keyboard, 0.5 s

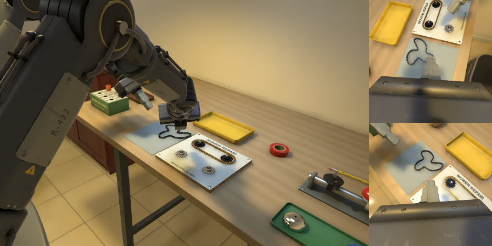R -5 392 750, -3 71 71, 99 -8 11, 0. L -112 394 875, 63 72 -28, -52 12 -85, 0. Camera 510, 2 46 89, 100 -4 0

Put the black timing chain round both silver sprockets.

R> d1 f49 w89 k10 j3 L> d70 f46 w28 e10 j10
